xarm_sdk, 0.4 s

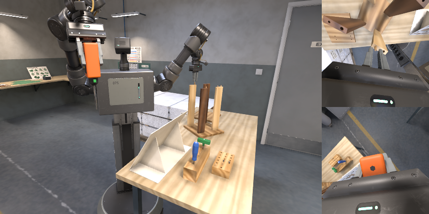R 614 -142 602, 42 12 -90, 27 -96 0, 42. L -70 564 416, 0 0 -100, 45 -89 0, 15. Base. Camera 1234 -88 636, -92 26 -30, 27 96 1
right.set_servo_cartesian([613.7, -142.3, 602.4, 179.9, -25.8, 15.7])
right.set_gripper_position(323)
left.set_servo_cartesian([-69.6, 564.3, 416.0, -179.8, -0.2, 26.5])
left.set_gripper_position(116)
base.move(0.0, 0.0, 0.0)

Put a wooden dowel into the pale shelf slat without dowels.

right.set_servo_cartesian([613.0, -142.2, 603.4, 179.9, -25.9, 15.7])
right.set_gripper_position(246)
left.set_servo_cartesian([-70.1, 564.9, 416.5, -179.9, -0.2, 26.5])
left.set_gripper_position(0)
